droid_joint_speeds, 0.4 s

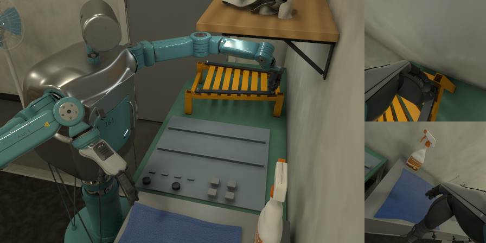R joints 141 86 -100 139 81 -91 63, 401 -340 263, 0 0 -100, 98 -21 0, 96, tips 15 -12 123, 21 106 124, 4 106 125. L joints 103 51 -91 57 54 -86 83, 618 556 154, 0 0 -100, -25 -97 0, 20, tips 15 -29 124, 23 -64 125, 6 -65 125. Torso joints 236. Base. Camera 792 -781 852, -35 75 -57, 91 42 -1

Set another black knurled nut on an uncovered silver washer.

[0.00, -0.01, 0.00, 0.00, 0.00, -0.01, 0.01, 0.00, 0.000, 0.000, 0.000, 0.000, 0.000, 0.000, 0.000, 0.000, 0.000, -0.03, 0.20, 0.04, 0.24, 0.04, 0.26, -0.39, 0.94, 0.000, 0.000, 0.000, 0.000, 0.000, 0.000, 0.000, 0.000, 0.000, 0.000, 0.000, 0.000, 0.000]
